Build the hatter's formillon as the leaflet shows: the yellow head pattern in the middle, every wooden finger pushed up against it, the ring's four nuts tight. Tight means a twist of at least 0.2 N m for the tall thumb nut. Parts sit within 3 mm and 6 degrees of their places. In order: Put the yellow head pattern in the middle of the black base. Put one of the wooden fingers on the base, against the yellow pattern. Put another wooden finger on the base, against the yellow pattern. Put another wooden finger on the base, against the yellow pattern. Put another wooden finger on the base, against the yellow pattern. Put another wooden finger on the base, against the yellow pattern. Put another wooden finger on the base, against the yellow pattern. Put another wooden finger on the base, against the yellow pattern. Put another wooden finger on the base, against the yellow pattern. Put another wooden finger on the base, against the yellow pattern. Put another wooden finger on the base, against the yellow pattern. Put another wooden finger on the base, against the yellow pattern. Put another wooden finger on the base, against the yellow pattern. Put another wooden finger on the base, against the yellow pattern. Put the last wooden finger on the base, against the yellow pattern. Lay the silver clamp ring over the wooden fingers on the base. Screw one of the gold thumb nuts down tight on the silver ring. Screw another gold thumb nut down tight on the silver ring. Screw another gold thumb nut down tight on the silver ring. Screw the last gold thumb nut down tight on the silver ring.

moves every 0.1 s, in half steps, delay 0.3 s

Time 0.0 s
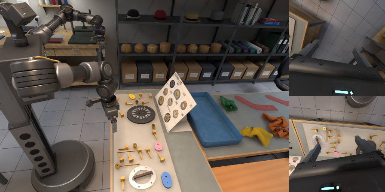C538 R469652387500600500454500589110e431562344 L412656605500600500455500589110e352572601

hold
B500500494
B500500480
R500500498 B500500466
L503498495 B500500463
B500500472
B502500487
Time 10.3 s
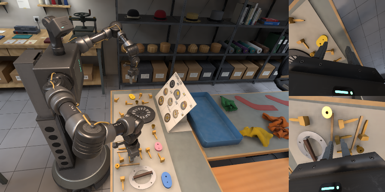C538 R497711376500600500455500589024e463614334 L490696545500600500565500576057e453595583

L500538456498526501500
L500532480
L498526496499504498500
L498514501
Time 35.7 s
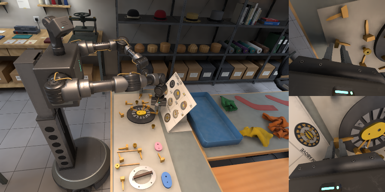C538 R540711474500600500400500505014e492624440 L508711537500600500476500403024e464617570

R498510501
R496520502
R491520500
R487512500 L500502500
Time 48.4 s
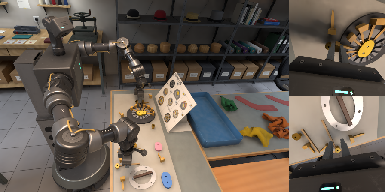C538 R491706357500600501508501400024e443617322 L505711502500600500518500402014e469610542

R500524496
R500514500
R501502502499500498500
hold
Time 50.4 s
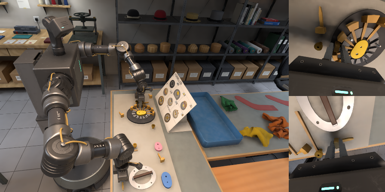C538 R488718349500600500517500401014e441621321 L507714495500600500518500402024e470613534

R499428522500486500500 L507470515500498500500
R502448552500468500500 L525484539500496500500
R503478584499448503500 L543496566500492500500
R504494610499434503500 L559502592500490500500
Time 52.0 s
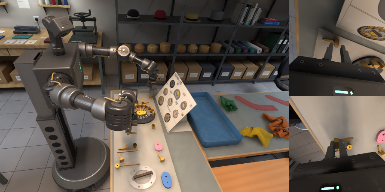C538 R490702422500600500599500517014e489608371 L530711531500600500530500405024e470622539

R501500598502440499500e517496595
R500510564502460499500
R502522532502480499500
R501536511502492499500
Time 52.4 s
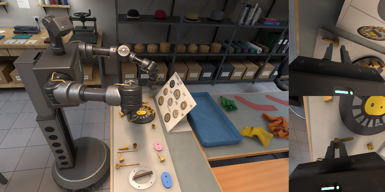C538 R490702448499600500576501565014e496607395 L530711531500600500531500405024e470622539

R501540502
R499528498
hold
hold
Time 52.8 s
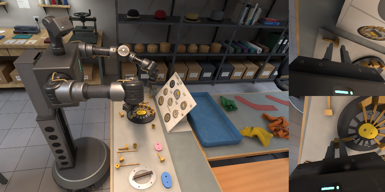C538 R490708454500600500566500575014e497613400 L530711531500600500531500405024e470622539

R500500500
hold
R500502500
R500510500
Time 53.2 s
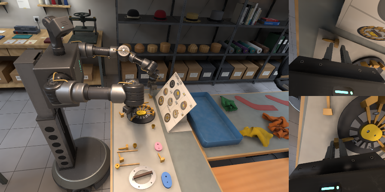C538 R490710454500600501566500575014e497614400 L530711531500600500531500405024e470622539

R500520500
R504518505
R509510511500502500500
R515504519
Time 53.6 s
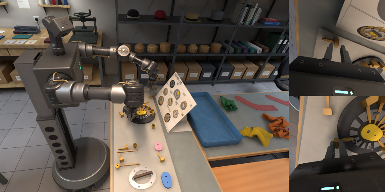C538 R491712454500600500566500575014e497615401 L530711531500600500531500405024e470622539

R522500525
R519500522
R511500515500500500510
R505500506
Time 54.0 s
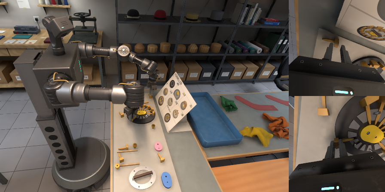C538 R494714458500600500567500574014e497617404 L530711531500600500531501405024e470622539

hold
hold
R500496500
R500480500
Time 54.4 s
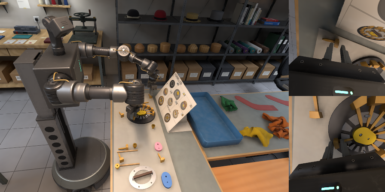C538 R496714460500600500567500574024e497617406 L530711531500600500531500405024e470622539

R500462500
R498460496
R497468488500504500500
R497484464500510500500
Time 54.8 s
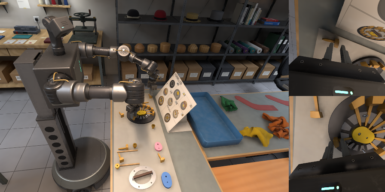C538 R496710460500600500567500574024e497614405 L530711531500600500531500405024e470622539

R493494437500518500500 L500500500
R491500407500528500500
R490500390500534500500e481496395
R487500381500536500500e471496388
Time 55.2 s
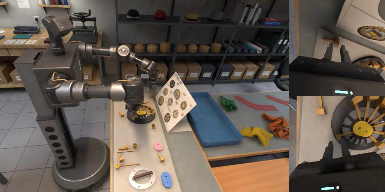C538 R495706452500600500572500569024e496611397 L530711532500600500531500405024e470622539

R486500383500534500500
R485500386498534501500
R488500387498536501500
R489500389500534500500
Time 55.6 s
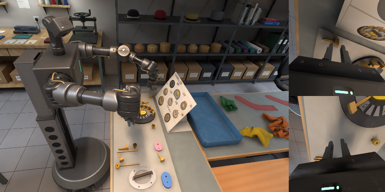C538 R492706425501600501589499546024e490611373 L530711531500600500531500405024e470622539

R489500399500530500500
R491506423498524501500e454506437
R494514452498514501500e472502462
R499522478500506500500
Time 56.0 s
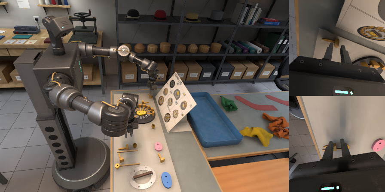C538 R490706404501600501597499525024e478613350 L530711531500600500531501405024e470622539

R500524496
R500516500
hold
hold
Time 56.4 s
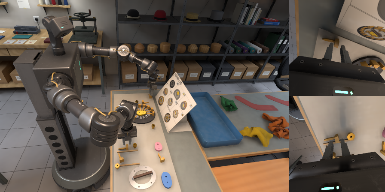C538 R489710398500600501598500519024e474615345 L530711531500600500531500405024e470622539

hold
hold
R501518502
R501536502
R500534500
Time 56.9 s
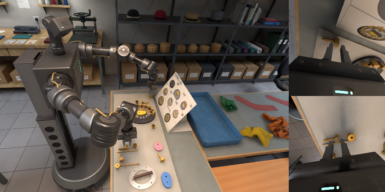C538 R489711398500600500598500519024e474615345 L530711531500600500531500405024e470622539

R500522500500500500485
R498510501
hold
hold
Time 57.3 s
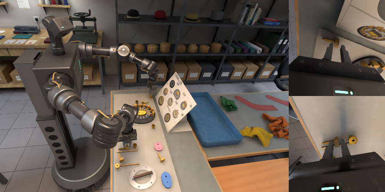C538 R489717398500600500598500519024e475619347 L530711531500600500531501405024e470622539

hold
R500500500
R500496500500500500494
R500476500
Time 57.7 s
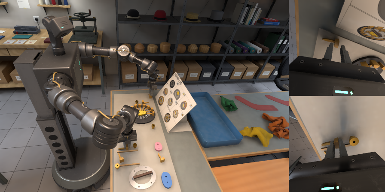C538 R489718398500600501598500519014e475619347 L530711531500600500531500405024e470622539

R501454502
R503434507500502500500
R510430517498506501500
R531452543498514501500
R551478569500520500500e549476568
